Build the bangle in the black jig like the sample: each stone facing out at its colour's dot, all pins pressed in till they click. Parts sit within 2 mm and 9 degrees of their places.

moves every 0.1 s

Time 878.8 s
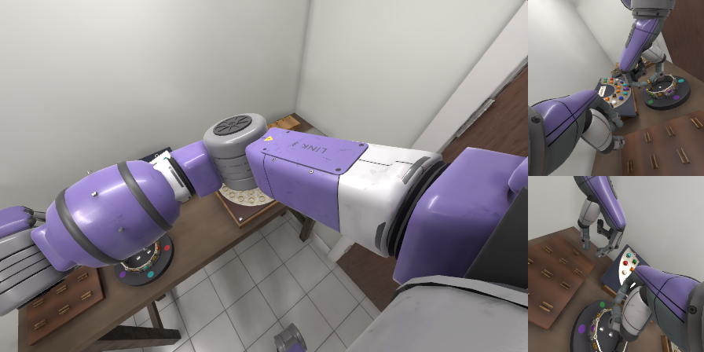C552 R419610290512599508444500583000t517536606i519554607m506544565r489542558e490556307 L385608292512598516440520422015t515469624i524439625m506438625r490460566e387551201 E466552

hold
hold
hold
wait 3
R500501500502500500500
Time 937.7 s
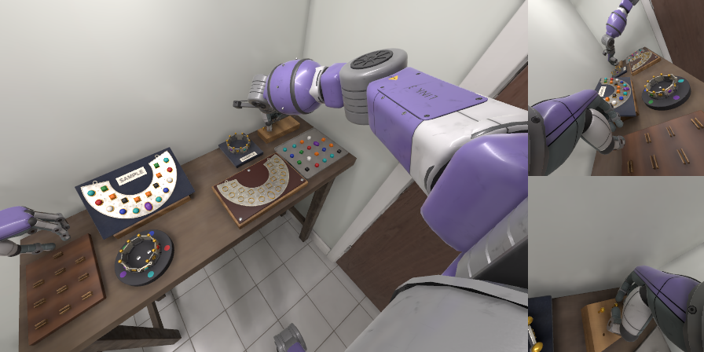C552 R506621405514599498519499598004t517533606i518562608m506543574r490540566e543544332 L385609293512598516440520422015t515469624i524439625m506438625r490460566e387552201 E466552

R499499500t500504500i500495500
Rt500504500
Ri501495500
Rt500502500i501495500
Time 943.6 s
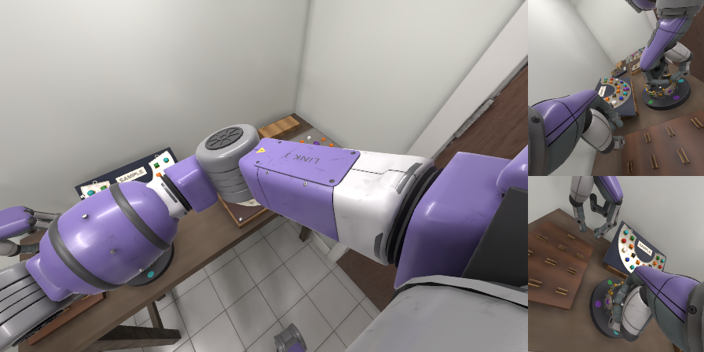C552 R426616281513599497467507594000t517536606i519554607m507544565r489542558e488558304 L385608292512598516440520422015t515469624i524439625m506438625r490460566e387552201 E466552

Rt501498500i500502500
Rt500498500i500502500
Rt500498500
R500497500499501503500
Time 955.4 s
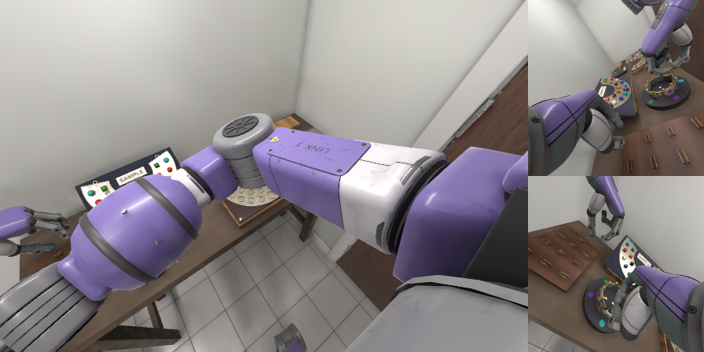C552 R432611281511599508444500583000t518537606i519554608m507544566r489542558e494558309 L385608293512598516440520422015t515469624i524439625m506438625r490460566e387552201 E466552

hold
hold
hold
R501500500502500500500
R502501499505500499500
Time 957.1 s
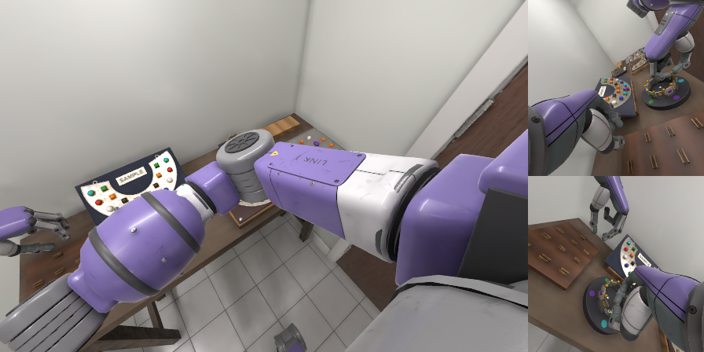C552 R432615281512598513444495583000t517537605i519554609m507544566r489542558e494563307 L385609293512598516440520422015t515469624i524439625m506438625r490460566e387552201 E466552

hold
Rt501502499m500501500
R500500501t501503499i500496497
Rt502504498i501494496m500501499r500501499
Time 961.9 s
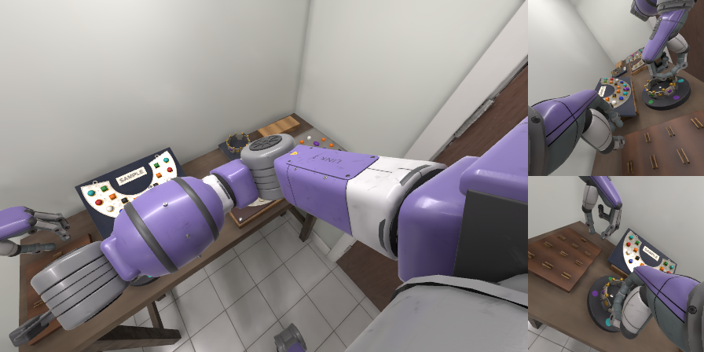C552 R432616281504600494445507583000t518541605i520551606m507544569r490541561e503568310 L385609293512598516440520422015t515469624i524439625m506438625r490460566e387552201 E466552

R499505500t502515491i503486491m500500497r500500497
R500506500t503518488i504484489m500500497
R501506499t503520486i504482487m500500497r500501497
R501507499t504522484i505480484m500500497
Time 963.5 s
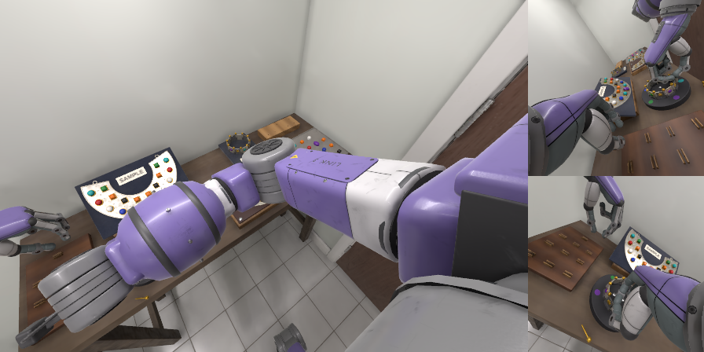C552 R431617280503600494445506583000t518539605i520552607m507544567r490542559e503568310 L385609292512598516440520422015t515469624i524439625m506438625r490460566e387552201 E466552

R500479500t501510494i502491493m500500502r500500501
R500481500t503519487i504483486m500500501r500499500
R499485500t503520486i504483486m500500497r500501497
R500492500t503515490i504487491m500500497r500501497
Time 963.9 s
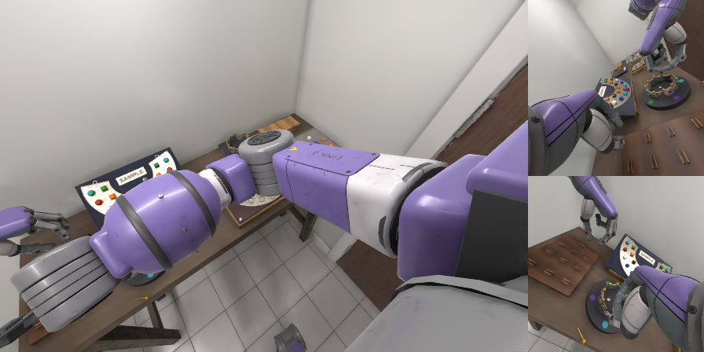C552 R431610280503600495445506583000t518541605i520551606m507544567r490541559e502565311 L385608293512598516440520422015t515469624i524439625m506438625r490460566e387552201 E466552

Rt502510493i503491494m500500497
Rt501505496i502495497m500500497r500501498
Rt500500499i501500500r500501498
Rt500498500i500502501m500501498r500501498
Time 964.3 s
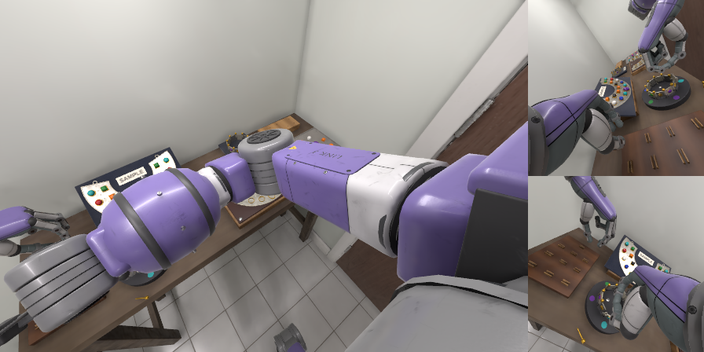C552 R431609280503600494445506583000t518540604i522550606m507544563r490543556e501565311 L385609293512598516440520422015t515469624i524439625m506438625r490460566e387552201 E466552

Rm500501501r500500501
Rm500500503r500499503
Rt501510494i501491494m500499504r500498504
Rt503519488i504483487r500499502
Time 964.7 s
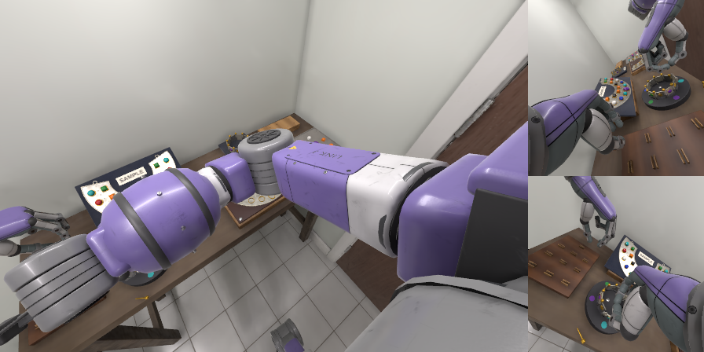C552 R431609280503600495445506583000t518540604i520551606m507544565r490542558e501565311 L385609293512598516440520422015t515469624i524439625m506438625r490460566e387552201 E466552

Rt504522485i505481485m500500499r500500499
Rt503518488i504484488m500500497r500501497
Rt502513492i503488492 B497503500
Rt501508495i502493495m500500497r500501498 B490510500
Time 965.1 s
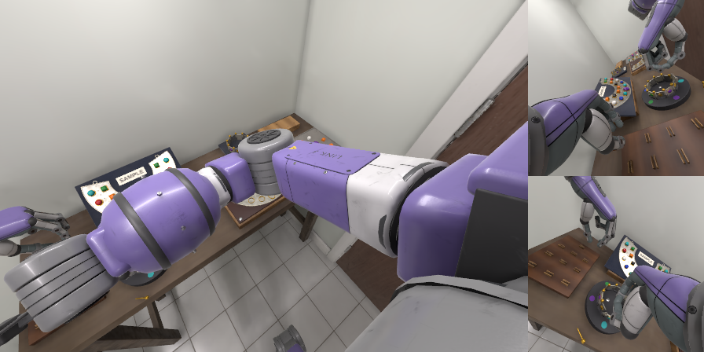C552 R431609280503600494445506583000t517541604i519551606m507544564r490543556e501565311 L385609292512598516440520422015t515469624i524439625m506438625r490460566e387551200 E466552

Rt501503498i502497498m500501497r500501498 B481518500
R499499497t500497501i501502501r500501498 B473525500
Rm500501501r499500500 B470528500
Rm500500504r500499503 B472526500
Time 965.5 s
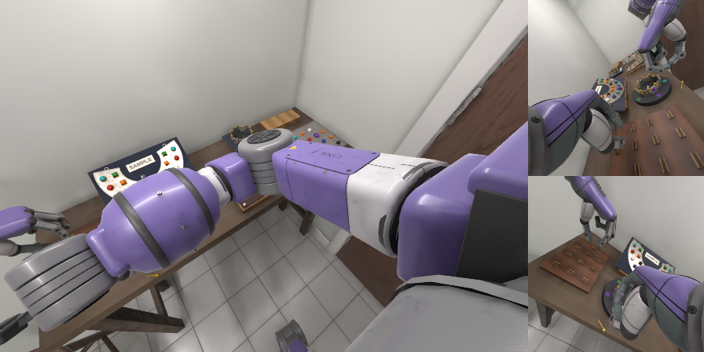C551 R431609281503600495445506583000t517539605i521552607m507545561r490544554e501565311 L385608293512598516440520422015t515469624i524439625m506438625r490460566e387552201 E466552

Rt501504497i500496497m500499505r500498505 B479520501
Rt502514491i502487491m500499504 B489511500
Rt504521484i504481484m500500501r500500501
Rt503518488i504485488m500500497r500501497
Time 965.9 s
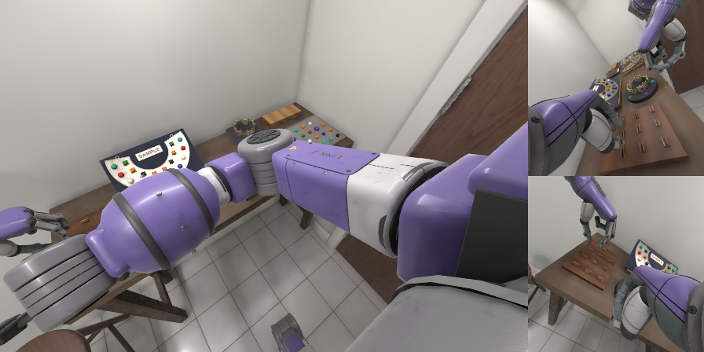C551 R431609281503600495445506583000t517541603i520550606m507544566r490542559e501565312 L385608293512598516440520422015t515469624i524439625m506438625r490460566e387552201 E466552

Rt503513491i504489491r500501497
Rt502509495i503492495m500500497
Rt501504497i502496497m500501497r500501498
Rt501499500i501501500r500501498
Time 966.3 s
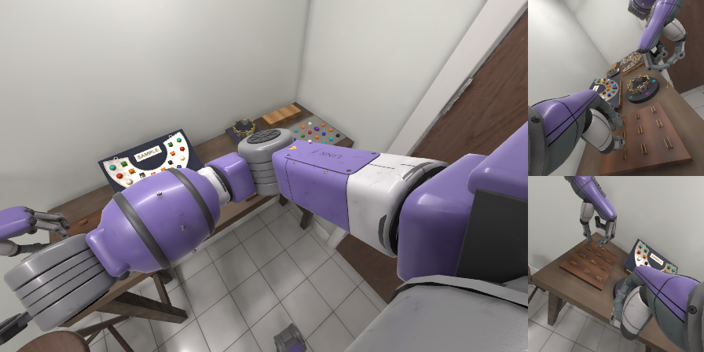C552 R431609281503600495445506583000t517541604i520551606m507544562r490543556e501565311 L385609293512598516440520422015t515469624i524439625m506438625r490460566e387552201 E466552

Rt500497501i500503501m500501499
Rt500497501m500500503r500499502
Rt500499500i500501500m500499505r500498504
Rt502510494i502490494m500499505r500498505
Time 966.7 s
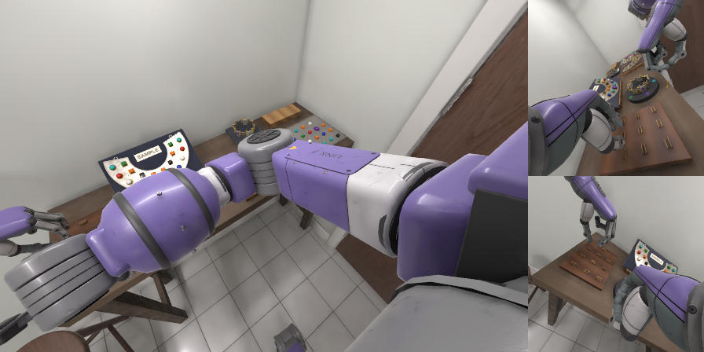C552 R431609280503600494445506583000t517538604i520553607m507545563r490543556e501565311 L385609293512598516440520422015t515469624i524439625m506438625r490460566e387552201 E466552

R502500501500502500500t502513493i503488492
R507500505501507500500t501505497i501496497m500499504r500499503
R511501509501513500500t500494501i500508501m499499505r500499505
R513502510501520501500t500488504i499514503r500499506e500503498
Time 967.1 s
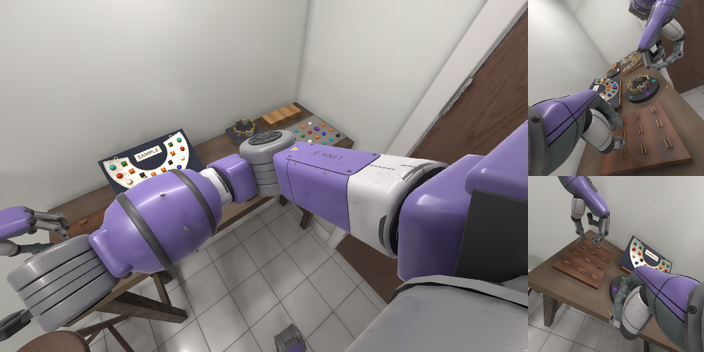C552 R433609282502600495453505588000t518540603i520552605m507543569r490541561e502566311 L385609293512598516440520422015t515469624i524439625m506438625r490460566e387552201 E466552

R512502509502526501500t500489503m500500506e493497497
R511501508503529500500e484483499
R509502507503529500500t500499500i499501500e479469502
R508504507503529500500e477465501
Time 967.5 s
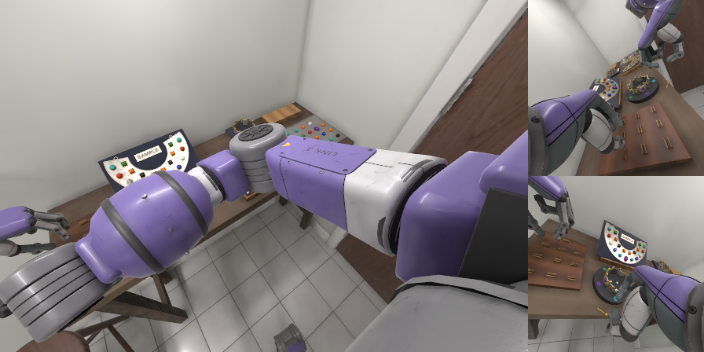C552 R438610286500600498489502599009t518530606i518565608m507543574r490540566e497561311 L385609293512598516440520422015t515469624i524439625m506438625r490460566e387552201 E466552

R508506507503530499500t500501500e478470497
R507509505502530499500i500499500e481480493
R505511504502529499500i500499500e484490490
R503517502502526499500t500501500i500499500e487500487
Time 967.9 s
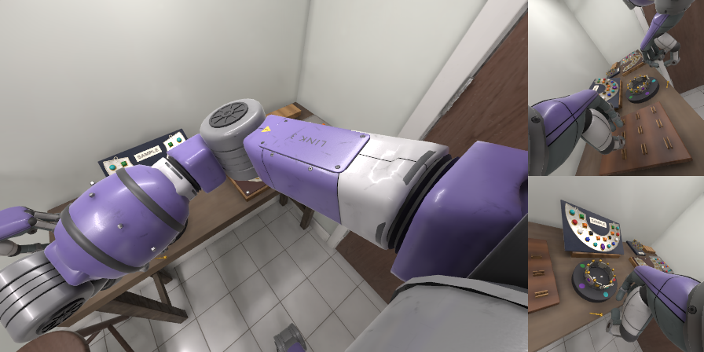C552 R441613288500600502531498595008t518531606i518563608m507543575r490540566e490551308 L385609293512598516440520422015t515469624i524439625m506438625r490460566e387552201 E466552

R501520501502521499500t500501501i500499500e491509486
R500519500t500501501i500498500e496512490
R500514500500504500500i500499500e500511494
R500507500t500501500
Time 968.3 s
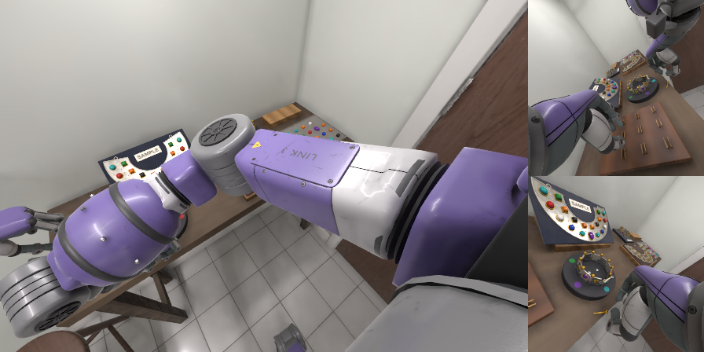C552 R441621288502600503548496587006t518532607i518562608m507543575r490540566e487555304 L385609293512598516440520422015t515469624i524439625m506438625r490460566e387552201 E466552

hold
R500501500
hold
hold
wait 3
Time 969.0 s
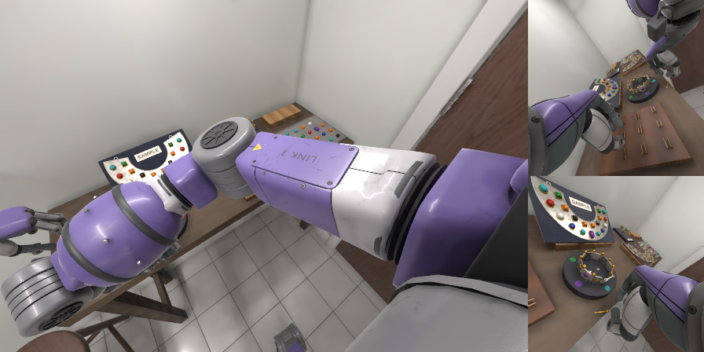C552 R441621288501600503548497588005t518532606i518562608m507543575r490540566e488556304 L385609293512598516440520422015t515469624i524439625m506438625r490460566e387552201 E466552

Re495488501
Re491478501
Re488472500
Re490477499
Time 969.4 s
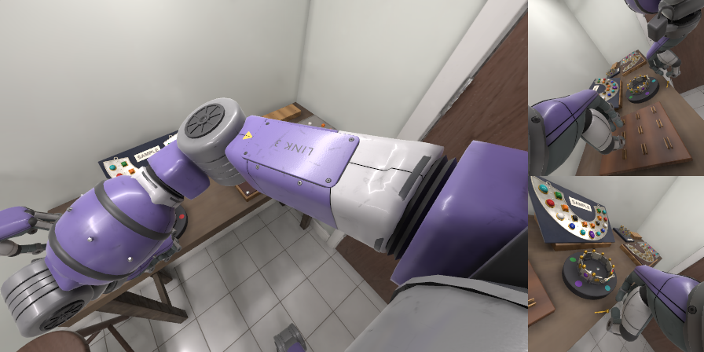C552 R441621288501600503548497588005t518532606i518562608m507543575r490540566e485549304 L385609293512598516440520422015t515469624i524439625m506438625r490460566e387551201 E466552

hold
hold
hold
R499505501499500500500
R499510502
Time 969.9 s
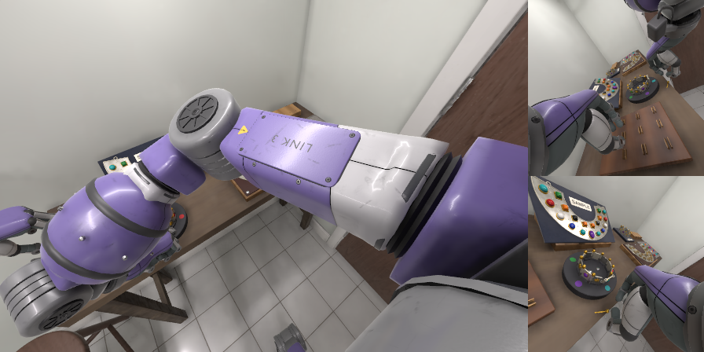C552 R441621288501600503548497588005t518532606i518562608m507543575r490540566e483546304 L385608293512598516440520422015t515469624i524439625m506438625r490460566e387551201 E466552

R499513502499500500500e504514499
R499511501e505515499
R500507500
R500503500
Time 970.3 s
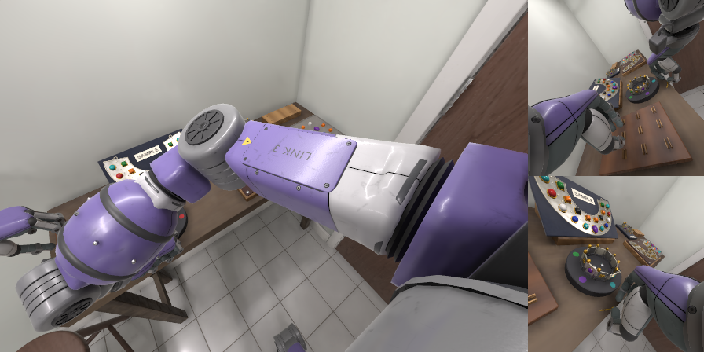C552 R441626289501600502548498588005t518532606i518562608m507543575r490540566e485551303 L385608292512598516440520422015t515469624i524439625m506438625r490460566e387551201 E466552

hold
R500500500
hold
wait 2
R499500500500501501500e502504500
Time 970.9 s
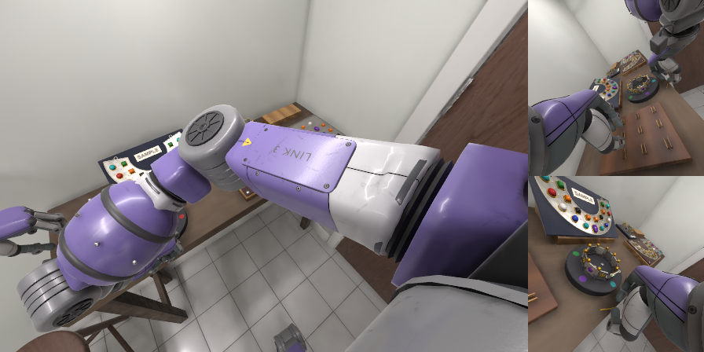C552 R441626289501600502548498588005t518532606i518562608m507543575r490540566e485551303 L385609292512598516440520422015t515469624i524439625m506438625r490460566e387552201 E466552

R499501499e503508500
Re504509500
R500502500
R500502501e503507499
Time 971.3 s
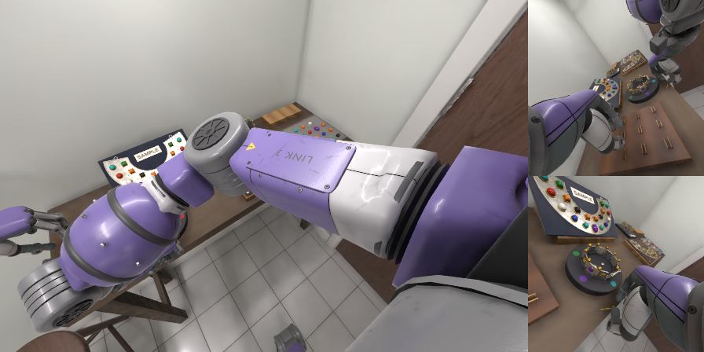C552 R440626289501600502549498587005t518532606i518562608m507543575r490540566e486554303 L385608293512598516440520422015t515469624i524439625m506438625r490460566e387552201 E466552

R500503500e504509499
R500503499e504510499
R500502500e503508499
R500503500e503508499
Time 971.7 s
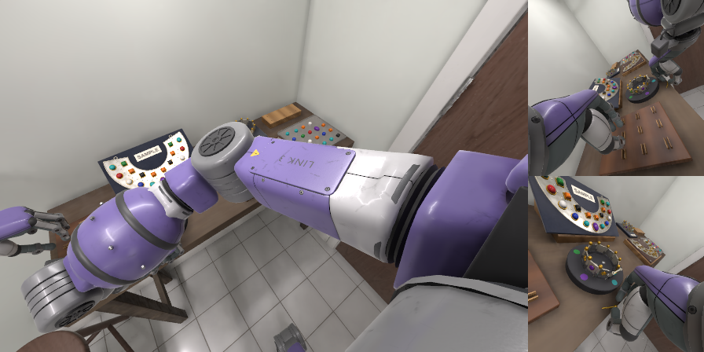C552 R440628289501600502549498587005t518532606i518562608m507543575r490540566e487557303 L385609293512598516440520422015t515469624i524439625m506438625r490460566e387552201 E466552

Re503507499
R500502500
Re503506499
R500501500
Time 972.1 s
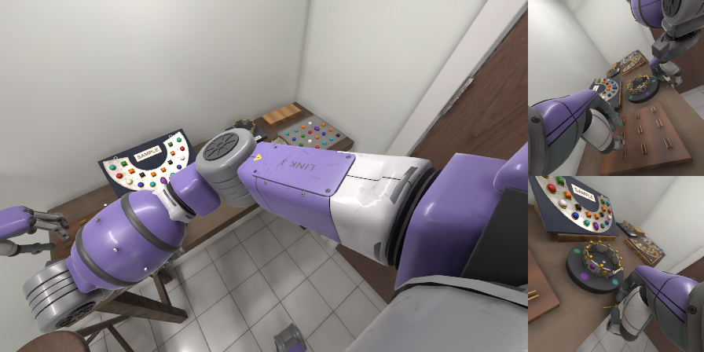C552 R440628289501600502549498587005t518532606i518562608m507543575r490540566e488560302 L385608292512598516440520422015t515469624i524439625m506438625r490460566e387551201 E466552

hold
hold
Rt500502500i500497500
Rt500504500i501495500
hold
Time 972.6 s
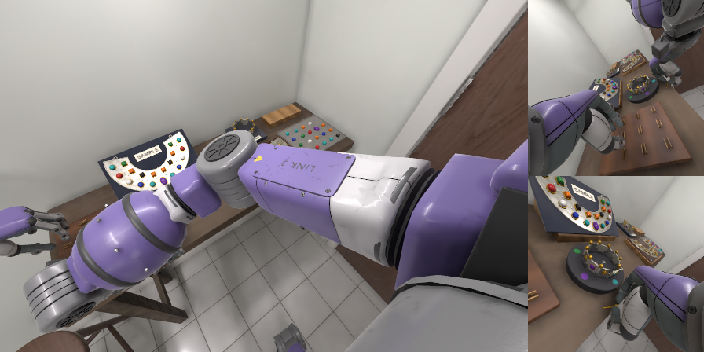C552 R440628289500600502549498587001t518535606i519559607m507543575r490540566e488560302 L385608292512598516440520422015t515469624i524439625m506438625r490460566e387551201 E466552

Rt500503500i501496501
Ri500496501
Rt500502500i500495500
R500501500t500498500i499500500
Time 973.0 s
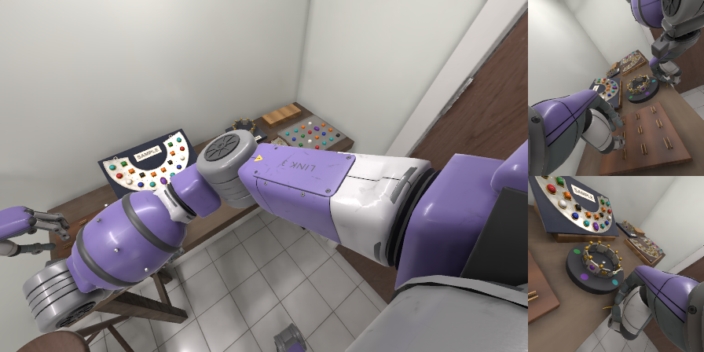C552 R440628289500600502549498587000t518536607i519555608m507543575r490540566e488560302 L385608292512598516440520422015t515469624i524439625m506438625r490460566e387551201 E466552

Rt500500498i500499498m500500498r500500499
Rt500501498i500499499m500500497r500500497
R500500500t500503499i500497499m500500497
Rm500500497r500500497
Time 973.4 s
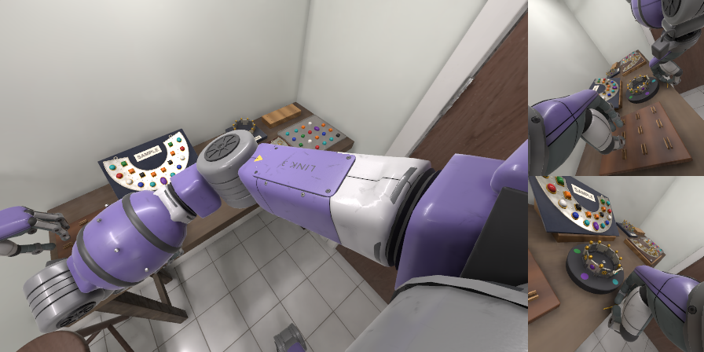C552 R440628289501600502549498587000t518536606i519554607m507543572r490540563e488560302 L385608292512598516440520422015t515469624i524439625m506438625r490460566e387552201 E466552

R500500500t500502500m500500497r500501497
Rm500500497
R500501500m500500497
hold
Rr500500499
hold
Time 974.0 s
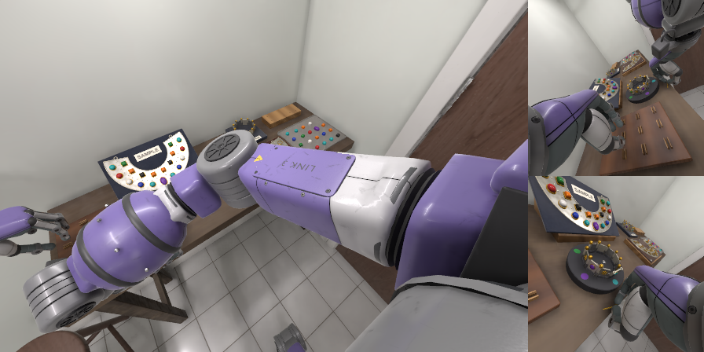C552 R440628289500600502549498587000t517536606i519554607m507543567r490541560e488560302 L385608292512598516440520422015t515469624i524439625m506438625r490460566e387551201 E466552

R500500500
R500499500
Re503504500
R500498500
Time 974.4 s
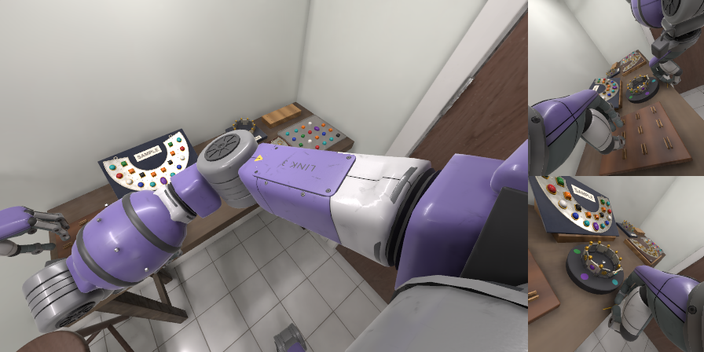C552 R440628289500600502549498587000t517536606i519554608m507543567r490541559e489561302 L385608292512598516440520422015t515469624i524439625m506438625r490460566e387551201 E466552

R500497500e504506500
R500496501e502504500
R500498500
R500498500
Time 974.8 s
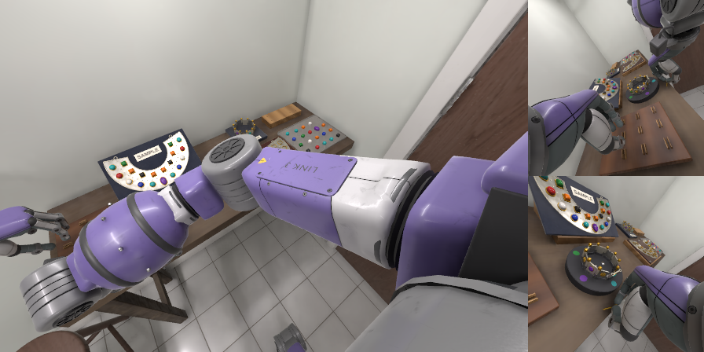C552 R440627289501600502549498587000t517536606i519554608m507543567r490541559e490562302 L385608292512598516440520422015t515469624i524439625m506438625r490460566e387551201 E466552

hold
hold
hold
R502496503
R506492506
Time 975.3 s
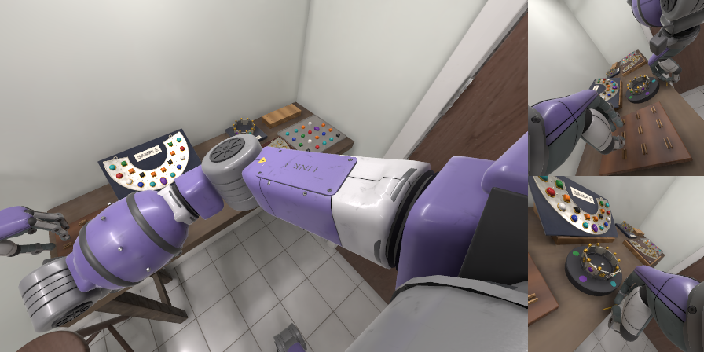C552 R441626289501600502549498587000t517536606i519554608m507543567r490541559e490562303 L385608292512598516440520422015t515469624i524439625m506438625r490460566e387551201 E466552

R511490512e509491515
R515491517e513489519
R518494520e517491520
R520497521499499500500e520494520
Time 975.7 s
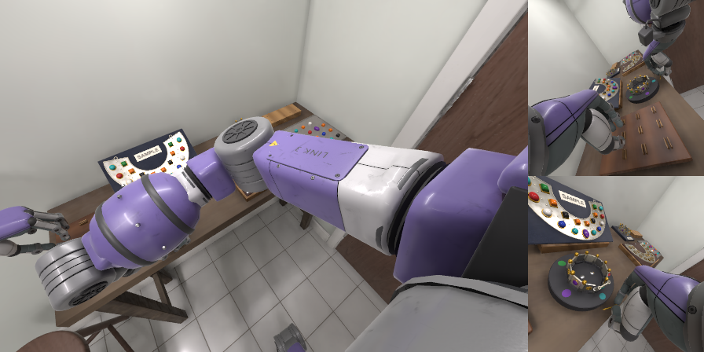C552 R446622295500600502549498587000t517536606i519554608m507543567r490541559e495559310 L385608293512598516440520422015t515469624i524439625m506438625r490460566e387552201 E466552

R520500521499497499500
R519500522500495499500
R517500523500493500500
R514500523499492500500
